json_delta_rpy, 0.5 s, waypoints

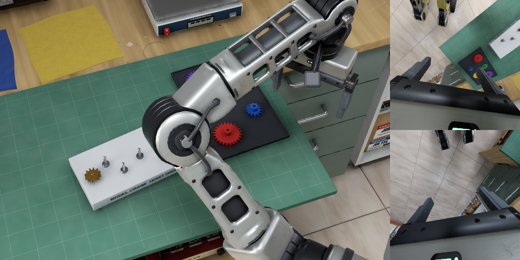R 398 -65 278, 0 0 -100, 0 100 0, 110. L 286 285 298, 0 0 -100, 0 100 0, 110. Base. Camera -393 126 1088, 52 30 -80, 49 -87 0

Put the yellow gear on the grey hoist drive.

{"right": {"position": {"x": 0.0, "y": 0.0, "z": 0.1}}, "left": {"position": {"x": 53.1, "y": 59.8, "z": -47.9}, "rotation": {"roll": -0.1, "pitch": 0.0, "yaw": 15.5}}, "base": {"forward": 0.5, "left": 0.1, "turn_left": 0.0}}
